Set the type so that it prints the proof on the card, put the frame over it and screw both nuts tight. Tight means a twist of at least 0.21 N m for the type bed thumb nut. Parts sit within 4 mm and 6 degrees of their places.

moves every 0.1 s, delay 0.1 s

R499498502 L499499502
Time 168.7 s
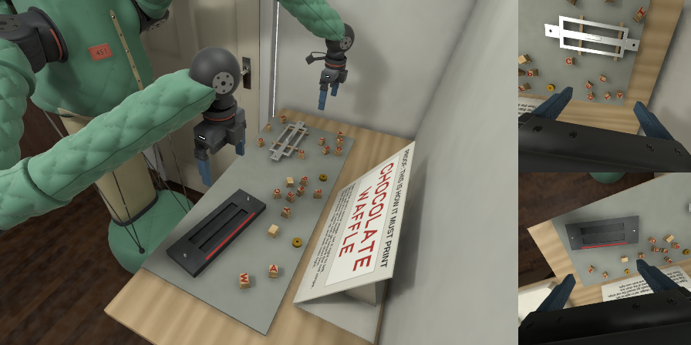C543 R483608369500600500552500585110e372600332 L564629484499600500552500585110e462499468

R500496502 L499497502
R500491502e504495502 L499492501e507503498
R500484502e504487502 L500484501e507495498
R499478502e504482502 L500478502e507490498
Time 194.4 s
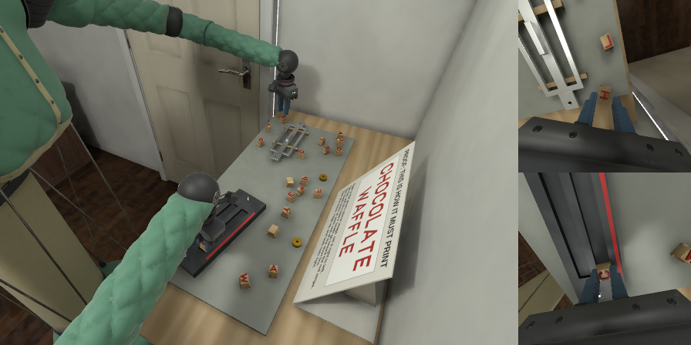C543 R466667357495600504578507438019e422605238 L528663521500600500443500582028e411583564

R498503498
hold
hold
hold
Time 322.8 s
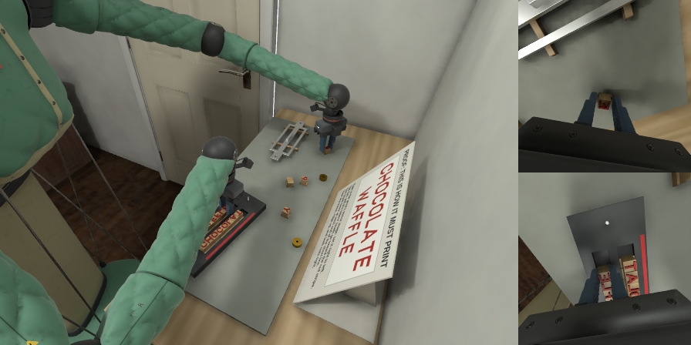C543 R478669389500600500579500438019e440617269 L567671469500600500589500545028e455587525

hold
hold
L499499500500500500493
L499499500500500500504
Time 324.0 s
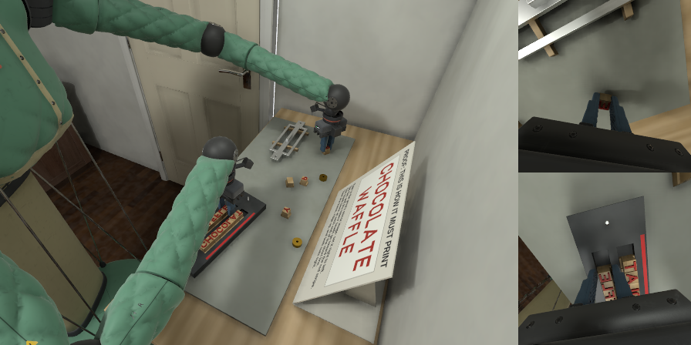C543 R478669389500600500579500438028e440617269 L567672469500600500589500545019e455587524

R500481497500499500500 L499481499
R501476493500498500500 L498472498
R506480481500496500500 L494468494500502500500
R511489466500493500500 L488472487501504500500e505490499
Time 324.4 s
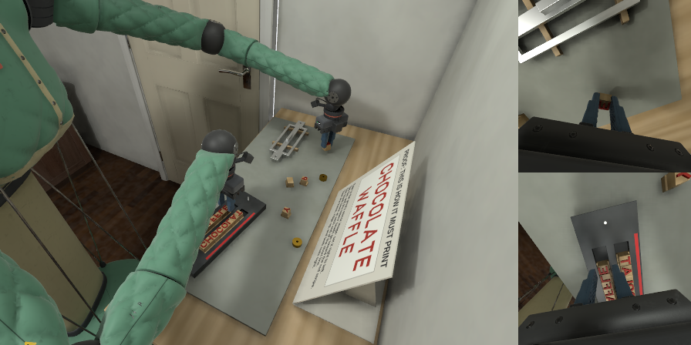C543 R478662388500600500580500439028e442614267 L566665468500600500589500545019e455585526

R517495450500490500500 L477481475501509501500
R522498440500488500500 L467490464501514502500
R525499434500486500500 L460496457501517503500
R524499435500486500500 L457498455501518503500
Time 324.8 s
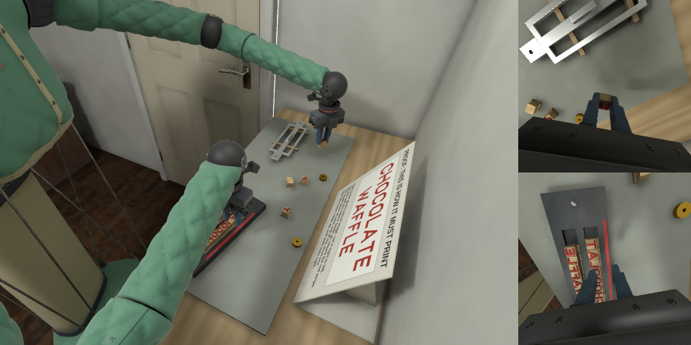C543 R484659372500600500586500449028e437605252 L560657461499600501593500535019e454582529

R523499437500487500500 L456499454501519503500e506505490
R523498438500487500500 L455499453501519503500e508505487
R522498442500488500500 L455499452500519503500e509506485
R519499449500489500500 L454499452500520503500
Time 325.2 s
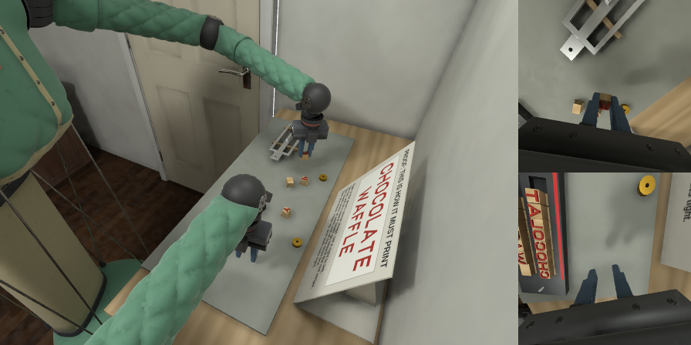C543 R496659341500600500595500470028e428594235 L539657440496600504600504506019e454583529

R511499467500493500500 L455499454500519503500
R506498483 L455499454500519504500
R501498495500499500500 L455500453500519504500
R499499502 L456499455500519504500
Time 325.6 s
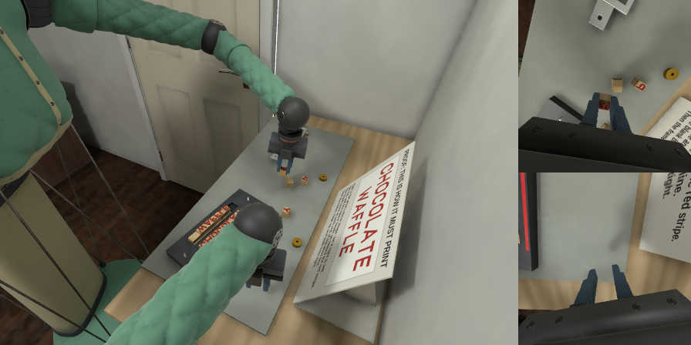C543 R502659325500600500598500480028e423589228 L520657419493600506597508476019e457586523

L454499452500519504500e515508470
L456499455500518503500e515507469
L461500460499516503500e513508471
L466502466499514503500
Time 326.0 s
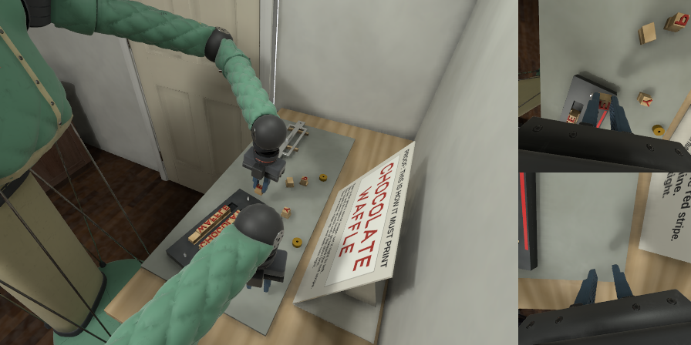C543 R502659325500600501598500481028e423589228 L501657399490599509586513451019e462589512

L478504478499509502500
L489505491500504501500
L496503498
L499500501
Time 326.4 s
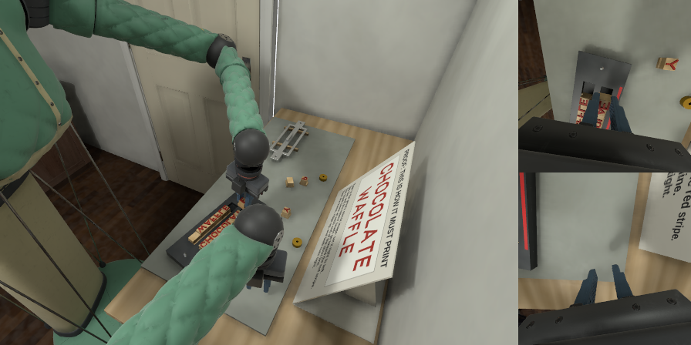C543 R502659325500600501598500481028e423589228 L491659388489599509578515439019e465592505

L500499502499500500500
hold
hold
hold
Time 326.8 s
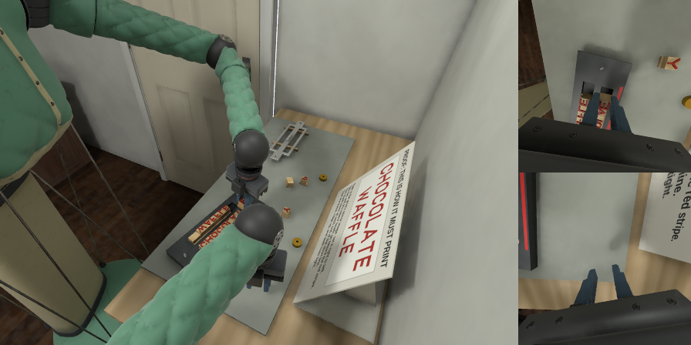C543 R502659325500600501598500481028e423589228 L491660389488599509578515439019e465592505

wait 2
R499498502 L499499502
R499498503 L499499503
L499499503
hold
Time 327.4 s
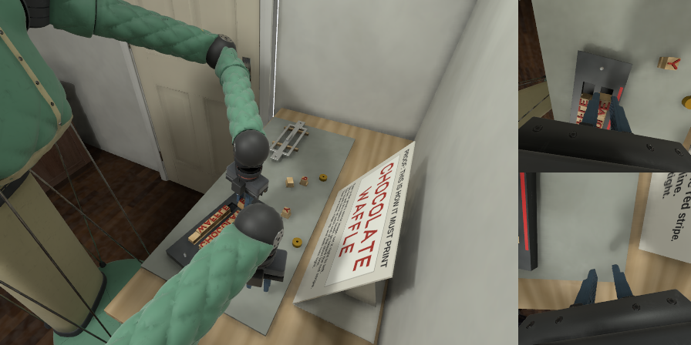C543 R502659325500600501598500481028e423589228 L491660389488599509578515439019e465592505

hold
L499499501
L499502501
L499506501
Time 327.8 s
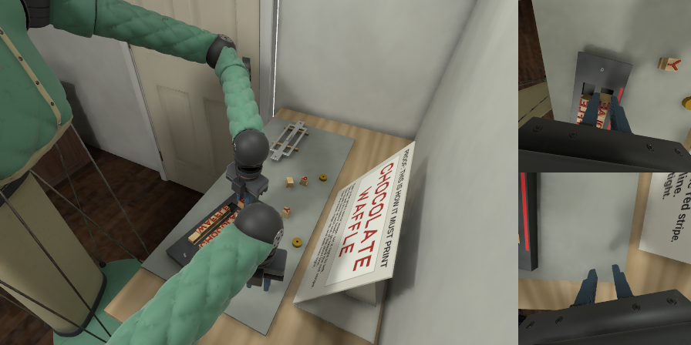C543 R502659326500600501598500481028e423589228 L491660389488599509578515439019e465592506

L499509501
L499511500
L498508500
L497505499
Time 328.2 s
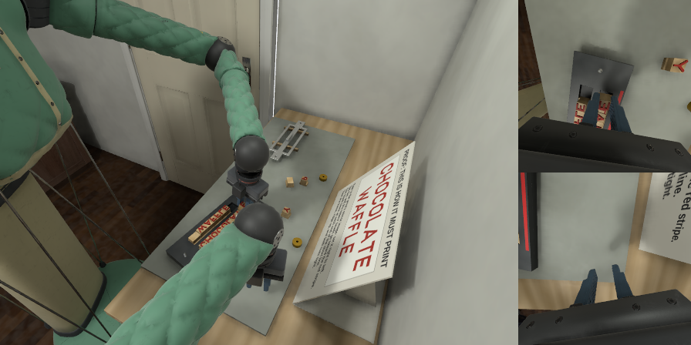C543 R502659326500600501598500481028e423589228 L491664389488599509578515439019e464594505

L498503500
L499503500
L500502500
L501501499500501499500
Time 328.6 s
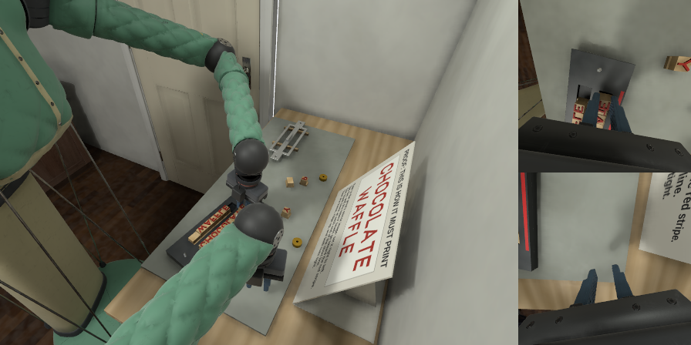C543 R502659326500600501598500481028e423589228 L491666388488599509578515439019e464595504

L500500500497501495500
L499501501493500492500
L499504502493499492500
L499505502495500494500
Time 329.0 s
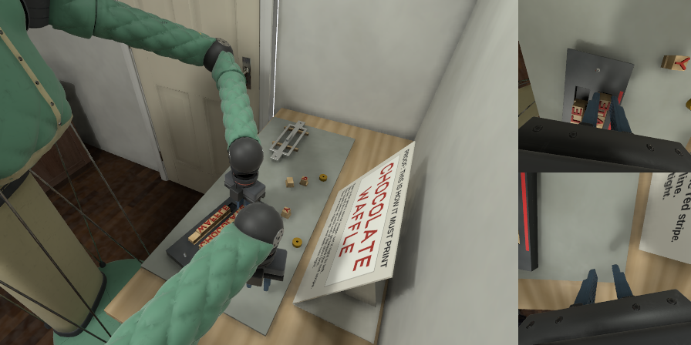C543 R502659326500600501598500481028e423589228 L491667388496600503578505438019e462596507

R500499501 L499503502
hold
hold
hold
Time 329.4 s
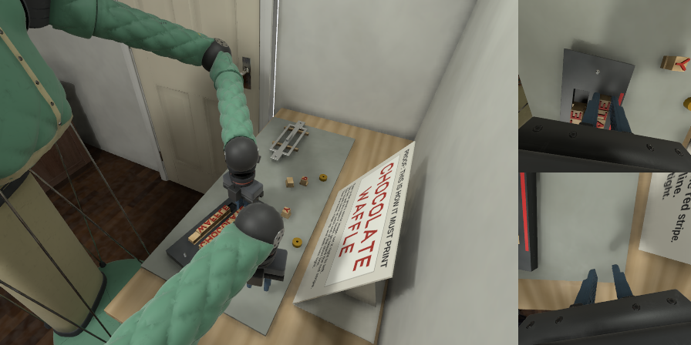C543 R502660326500600501598500481028e423589228 L491669389500600500578500438019e460597510

L499499500500500500514
L499499501500500500509
hold
hold
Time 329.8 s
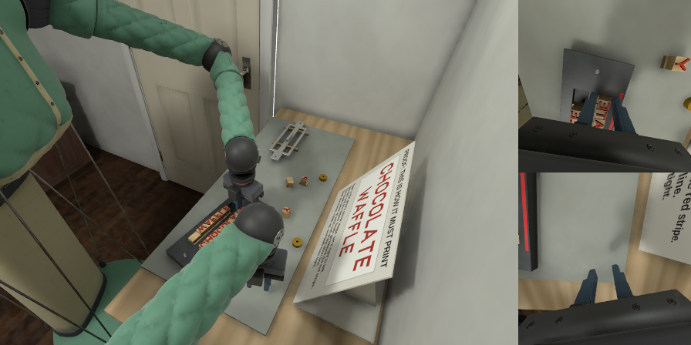C543 R502659326500600501598500481028e423589228 L491669389500600500578500438028e460597510

hold
L499495501
L499491501500500500540
L499483502500500500540
R499498502 L500477505500499500540
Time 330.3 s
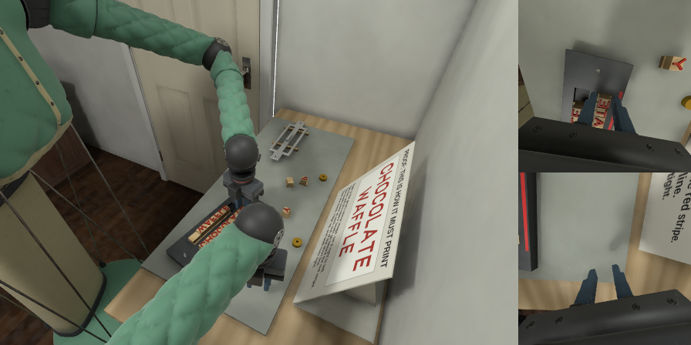C543 R502659326500600501598500481028e423589228 L491666389500600500578500438032e460596510

R500498505 L506480516500499499540
R501498512499499499500 L512487529500498499534
R506499528499497499500 L517494544500497500500
R510499545500496500500 L521497554499497501500e484485534
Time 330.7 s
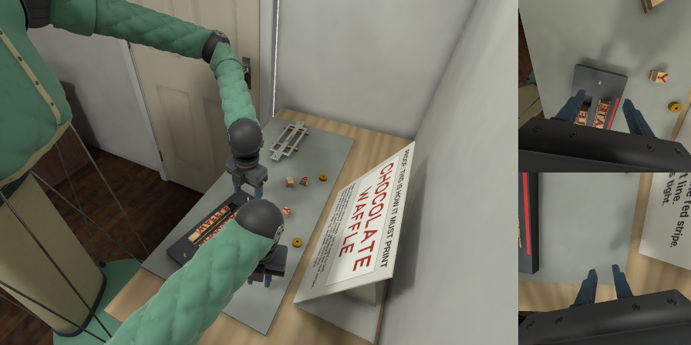C543 R503659329500600500598500482028e425590229 L495660397501600500580500440068e459592516

R514499557500496500500 L524499559499497500500e482484535
R516498564500495500500 L525499561500497500500e481485533
R516498567500495500500 L524499561500496500500
R516498566500495500500 L524498560500496500500
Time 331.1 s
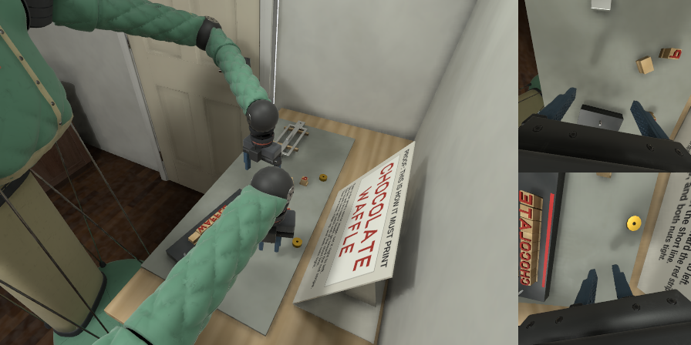C543 R509660351500600500599500488028e439595246 L504660419500600500582500443098e450585532

R515499566500495499500 L523498559501497500500
R516498567500494499500 L524497560501497499500
R516498566500494499500 L525498560500496499500e486488518
R516498564500495500500 L524499558500496500500
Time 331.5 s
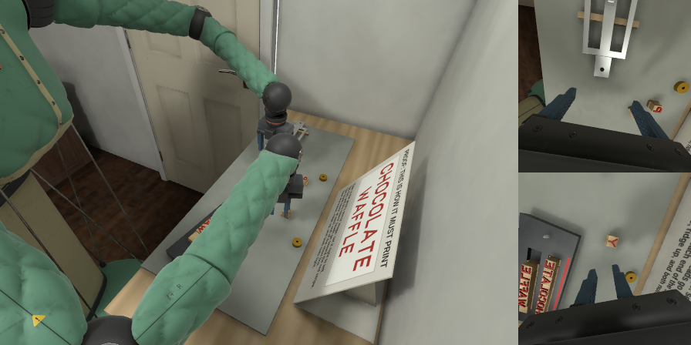C543 R518659383500600500600500497028e454598270 L517660449500600500585500448098e441579545

R516498564501495500500 L524498557500496500500
R516498565501495499500 L524498558501496500500
R514500559500496499500 L521500552501497499500
R511502549500496499500 L517502542500498499500
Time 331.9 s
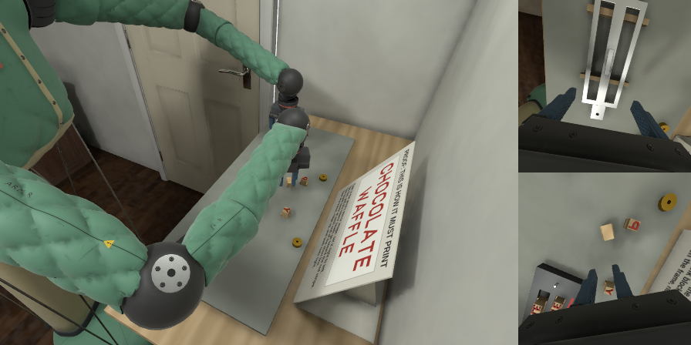C543 R524660409500600500600500504028e465598296 L527660472499600500588500452098e434574553

R508504533501497499500e506504543 L511505528
R503506514 L505505513501499500500
R500504503 L501502503e507502494
hold
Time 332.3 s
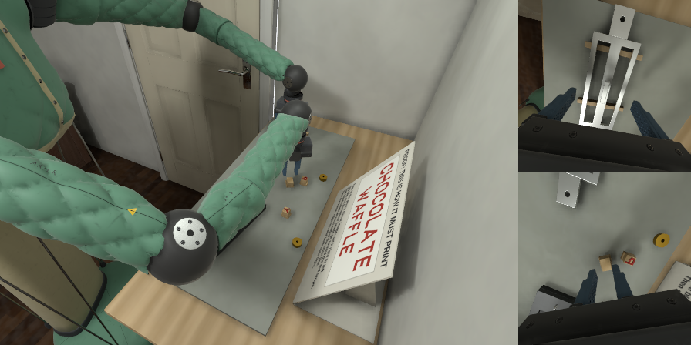C543 R528662424500600500600500508028e468599311 L532663485500600500589500455098e431574555

R499498498 L499498498
hold
hold
R499499500
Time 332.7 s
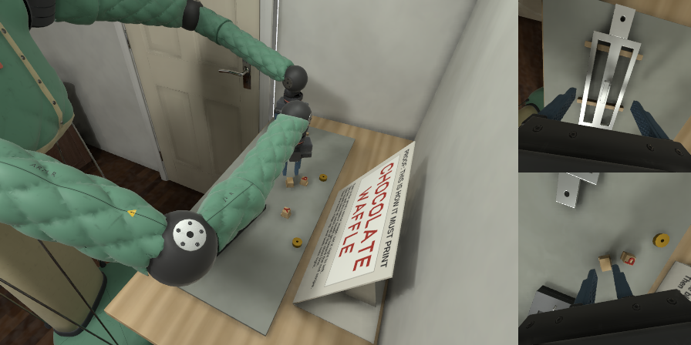C543 R528662424500600500600500508028e468599312 L532663485500600500589500455098e432573555

hold
hold
R499498497 L499497497
R499498496 L498497496
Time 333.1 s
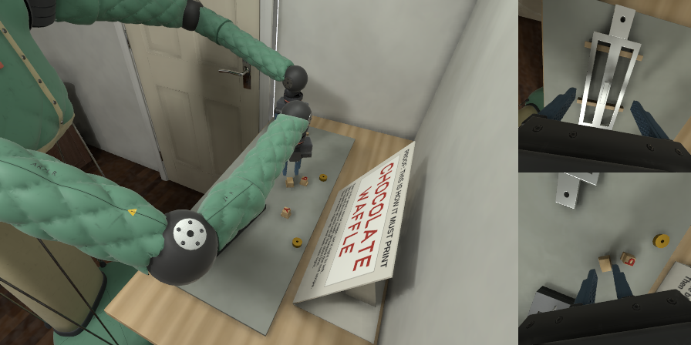C543 R528663424500600500600500508028e468599312 L532663485500600500589500455098e432573555

hold
L499498498
hold
L499498499
R499499499500499500500
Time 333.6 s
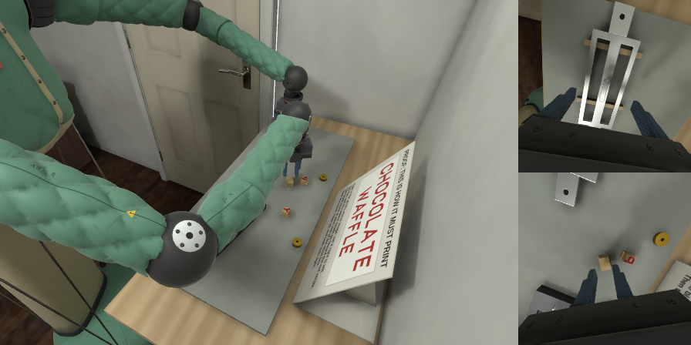C543 R528662423500600500600500508028e468599311 L532662484500600500589500455098e432573555

R499501499500498500500
R499505500500497500500
R499514500500497500500
R499520500
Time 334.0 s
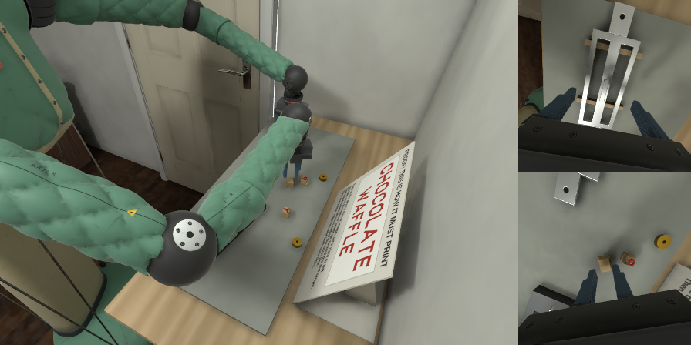C543 R528664423500600500599500510028e468599311 L532662484500600500589500455098e432573555

R499518499500499500500
R499511499500500500485
hold
hold
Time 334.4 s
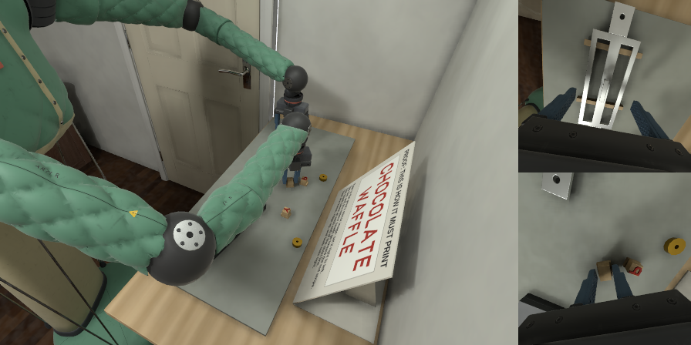C543 R528672424500600500599500512021e467602313 L532662484500600500589500455098e432573555

hold
hold
R499499499500500500493
R499499499500500500504
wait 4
R499495499
R499490499
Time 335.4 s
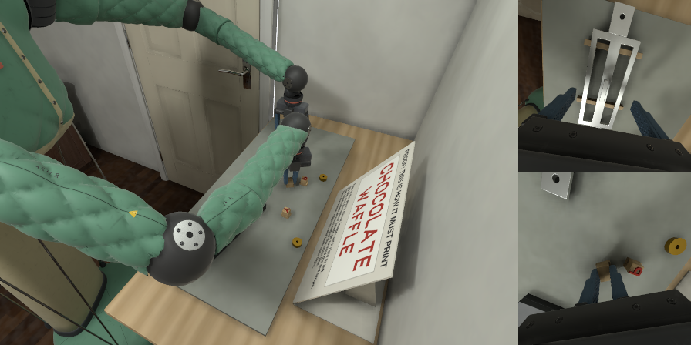C543 R528672424500600500599500512019e467602313 L532662484500600500589500455098e432573555

R499480499
R497473499
R492471495500503499500
R484473490499507499500
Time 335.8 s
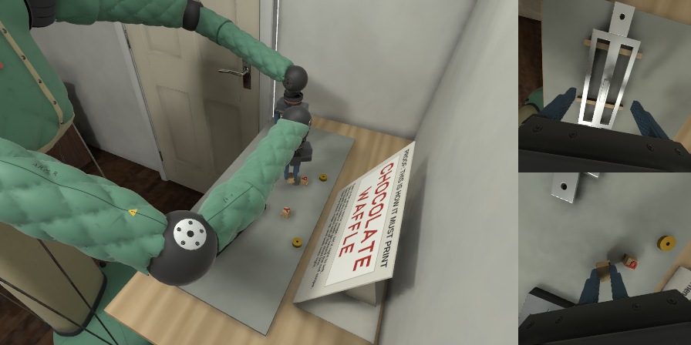C543 R528665423500600500599500512019e468599312 L532662484500600500589500455098e432573555

R471482480499513498500e493507480
R458492472498519497500
R449498466498524496500
R446499465498526496500
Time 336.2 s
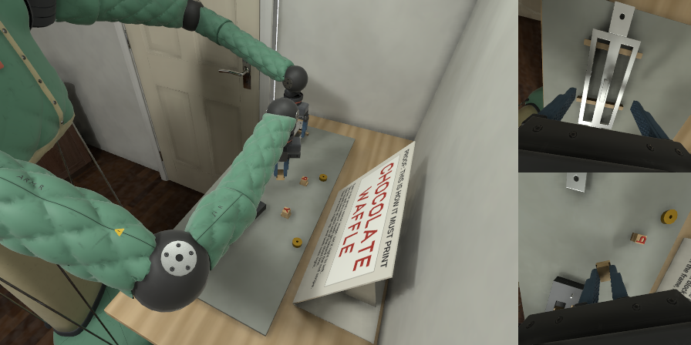C543 R517658416504600498600496493019e465601300 L532663484500600500589500455098e432573555

R445500464498526496500
R446500465499525496500
R451501469499523496500e474521473
R458503473499519496500e477520480
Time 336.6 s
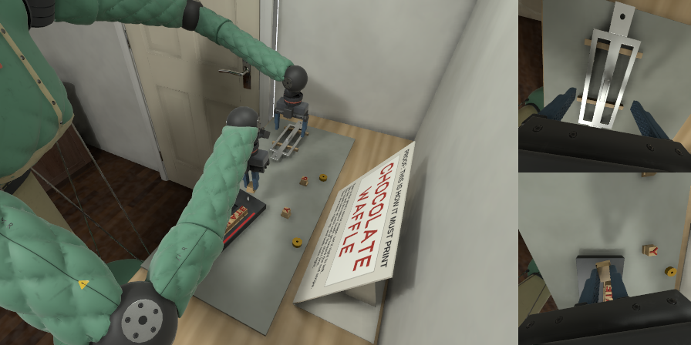C543 R494657401509599494590489457019e455608283 L532662484500600500589500455098e432573555

R473505482499512497500
R485507490499507499500
hold
hold
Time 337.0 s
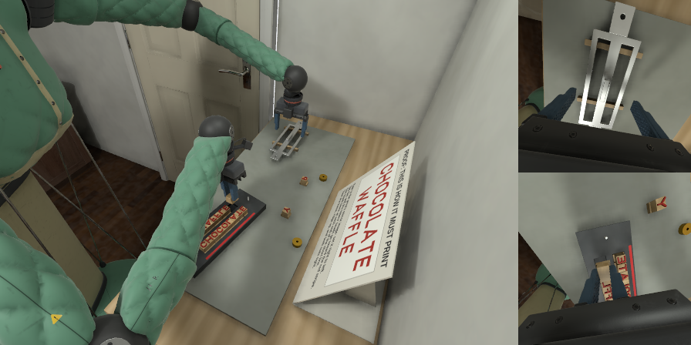C543 R482659393512599491578485440019e447614276 L532662484500600500589500455098e432574555

R500499500
hold
hold
hold
hold
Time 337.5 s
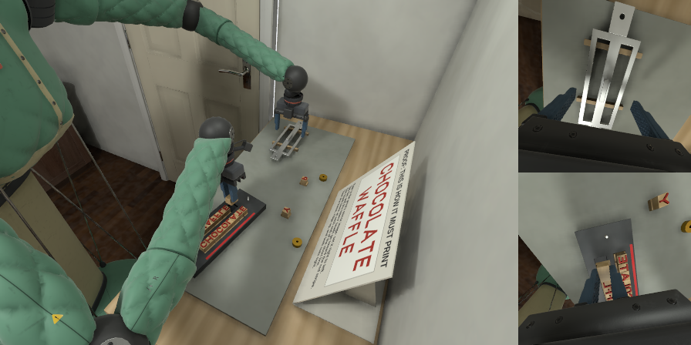C543 R482660393511599490578485439019e447615276 L532662484500600500589500455098e432574555

hold
R499499500
hold
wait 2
R499502499
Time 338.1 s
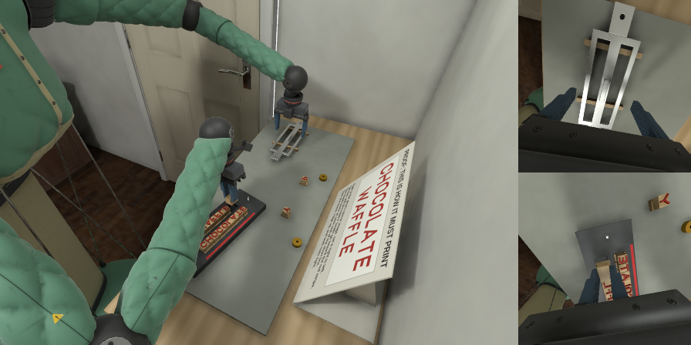C543 R482660394511599490578485439019e447615276 L532662484500600500589500455098e432574555

R499506499
R499509499
R498510499
R498508498
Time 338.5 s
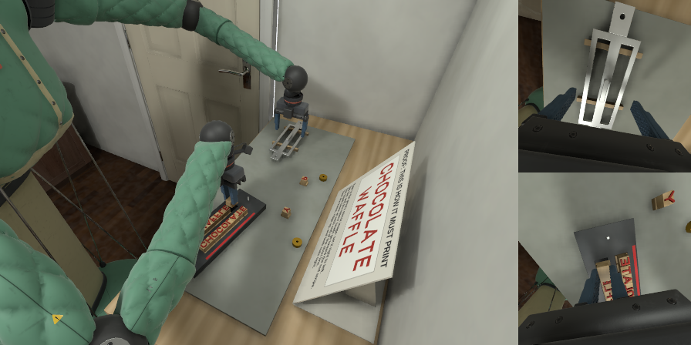C543 R482663394511599490578485439019e446615276 L532662484500600500589500455098e432574555

R498505498
R498503498
R498503499
R497502500
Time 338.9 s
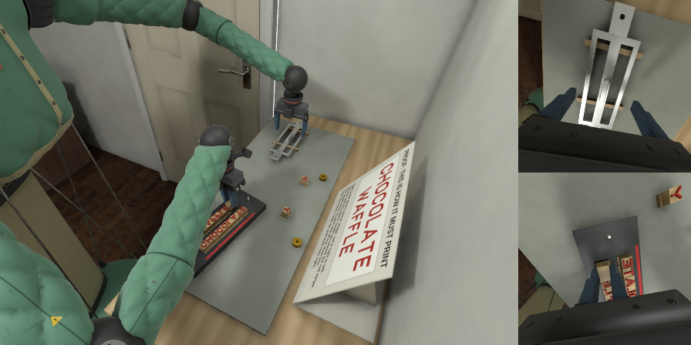C543 R481666393511599490578485439019e445616276 L532662484500600500589500455098e432574555

R496500501501500500500
R498500500504500504500
R499502500507500508500
R499504499507500508500
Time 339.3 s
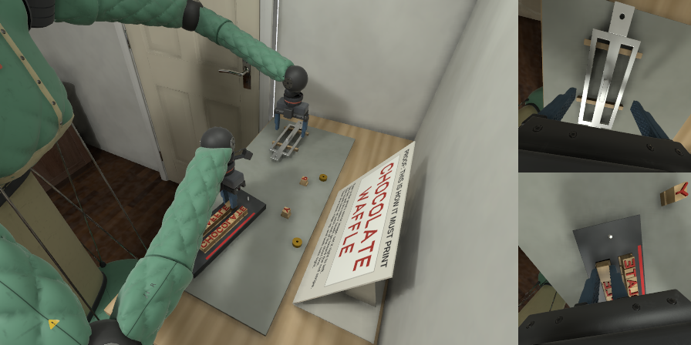C543 R481667393507600494578490439019e444617275 L532662484500600500589500455098e432574555

R499505499505500506500
R499503499
hold
hold
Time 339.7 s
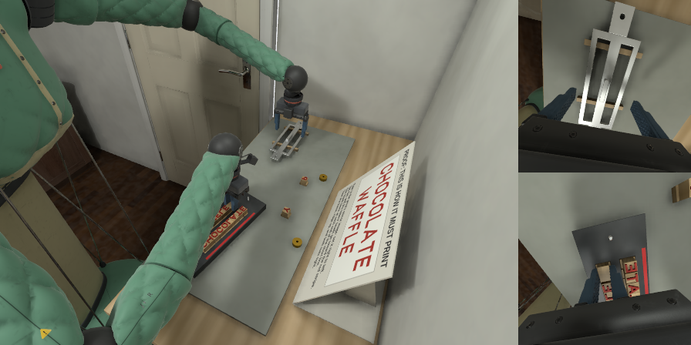C543 R481669393501600500579500438019e442619273 L532662484500600500589500455098e432574555

L499502501
L499506502
L498514502
L499519501
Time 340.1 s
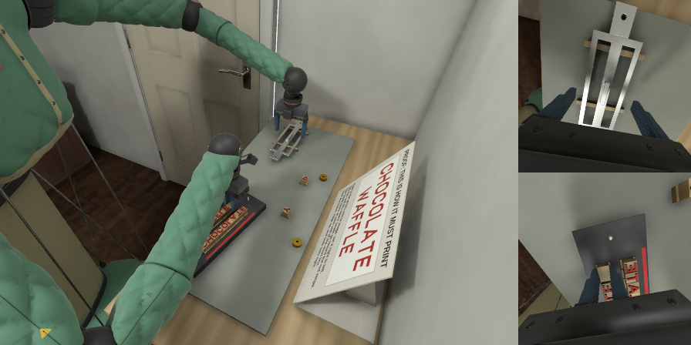C543 R481669393501600500579499438019e442619273 L532665485500600500589500455098e432574555

L499517500
R499499499500500500515 L499510499500500500476
R499499499500500500509 L499503499
hold
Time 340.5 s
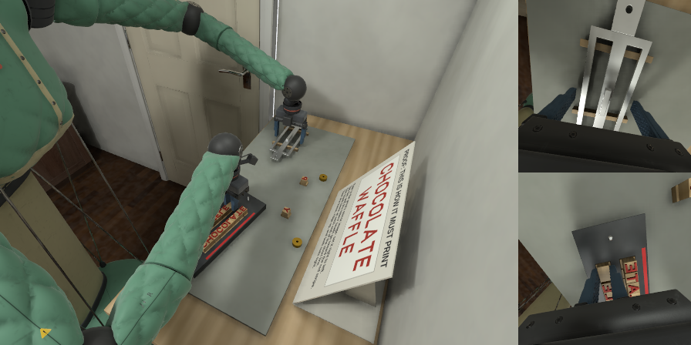C543 R481669393501600500579499438019e442619273 L532672485499600500589500455098e432577553

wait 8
L499498500
hold
hold
hold
R499495500 L499494499
R499490499500500500512 L499490499
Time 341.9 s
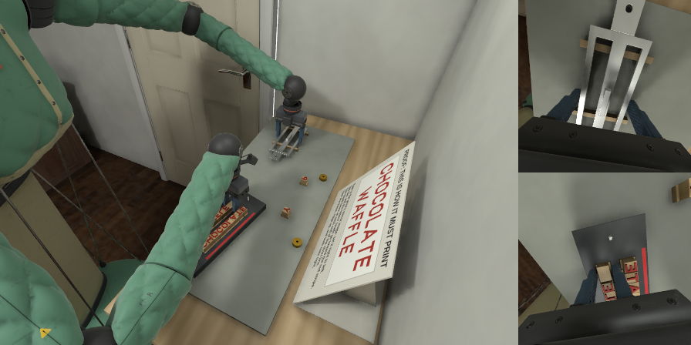C543 R481669393501600500579499438028e442619273 L532672485500600500589500455083e432578553

R499482497 L499481499
R500476494500498500500 L498474498
R502479482500493500500 L495473493e505492499
R505487467500489500500 L491480486500501500500e506495497
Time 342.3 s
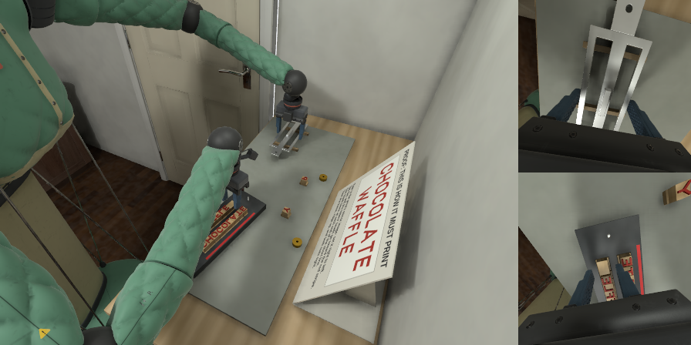C543 R481663392500600500580499439040e443616272 L532665485500600500589500455083e431575555

R509494450500484500500 L485488471500502500500e508502493
R511497439501480500500 L478495458500502500500e510507490
R513499433500478501500 L472498448500503500500e513509487
R512499434500478501500 L470497444500503500500
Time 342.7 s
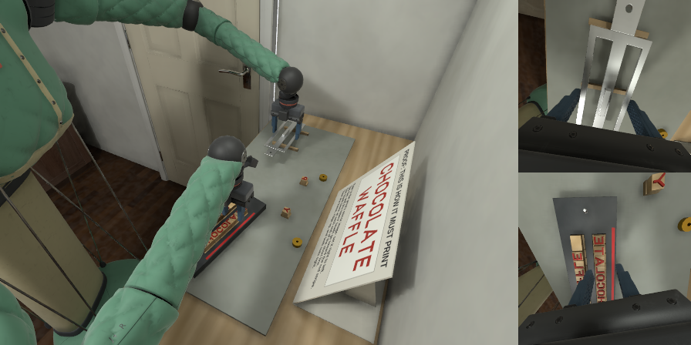C543 R485659373501600500591499459040e439606255 L526661474500600500588500453083e433574554

R512498435500478500500 L470498443500503500500
R513498432500477500500 L468499442500503500500
R512499434500477500500 L469498443500503500500
R512499435500478500500 L469498443500503501500e522514474
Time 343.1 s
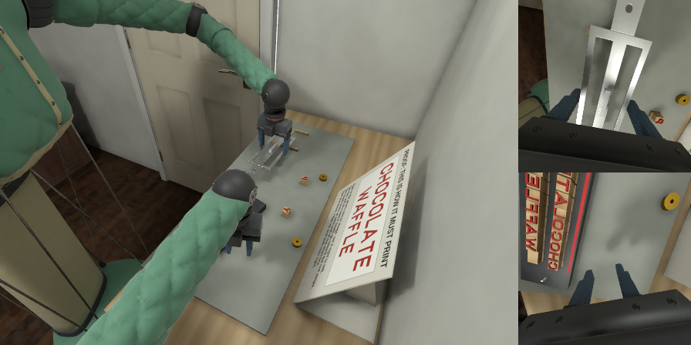C543 R491659344500600500600500492040e428594235 L513660450501600500586500449083e438578548

R511499439500480500500 L469499442500503501500e524514471
R510499448500483500500 L470498442499503500500e523516469
R505499467500489500500 L469499444499503500500e522517467
R503498483500494500500 L468498443500503500500
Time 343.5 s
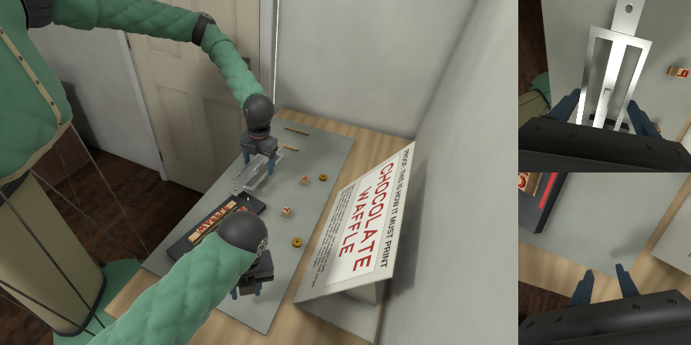C543 R496660319500600501598500521040e417584221 L501660425500600500584500445083e446584538

L469498443500503500500
L470498444499503500500
L469499444499503500500
L469499445500504500500
